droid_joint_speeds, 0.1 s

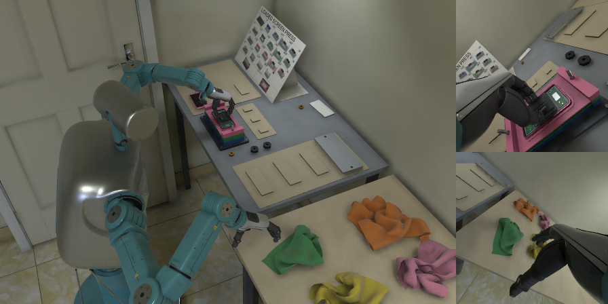R joints 140 84 -92 123 87 -86 39, 474 -370 194, 0 0 -100, 100 0 0, 96, tips 15 -12 123, 21 106 124, 4 106 125. L joints 103 76 -77 120 65 -77 55, 543 358 89, 1 0 -100, -99 -17 -1, 28, tips 15 -26 124, 21 -68 125, 4 -71 125. Torso joints 156. Base. Camera 229 -1176 1318, 15 72 -68, 97 -23 -2

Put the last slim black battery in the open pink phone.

[0.00, 0.00, 0.00, 0.00, 0.00, 0.00, 0.00, 0.00, 0.000, 0.000, 0.000, 0.000, 0.000, 0.000, 0.000, 0.000, 0.000, -0.06, -0.01, -0.03, 0.02, -0.09, 0.02, 0.03, 0.86, 0.000, 0.000, 0.000, 0.000, 0.000, 0.000, 0.000, 0.000, 0.000, 0.000, 0.000, 0.000, 0.00]
